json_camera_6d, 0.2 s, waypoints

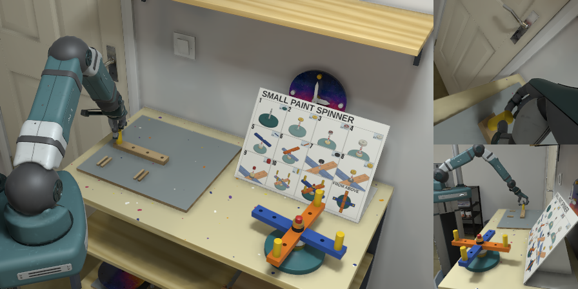R -333 -33 1905, -2 82 57, 12 -56 82, 8, tips 18 30 106, 18 62 107, 6 44 71. Camera 1135, 2 -82 -57
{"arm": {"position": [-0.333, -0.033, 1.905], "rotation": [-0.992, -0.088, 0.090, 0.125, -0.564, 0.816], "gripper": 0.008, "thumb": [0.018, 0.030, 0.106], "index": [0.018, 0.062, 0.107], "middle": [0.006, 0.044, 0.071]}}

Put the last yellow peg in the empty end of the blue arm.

{"arm": {"position": [-0.333, -0.033, 1.904], "rotation": [-0.992, -0.088, 0.091, 0.125, -0.564, 0.816], "gripper": 0.000, "thumb": [0.018, 0.034, 0.105], "index": [0.019, 0.056, 0.105], "middle": [0.006, 0.044, 0.068]}}
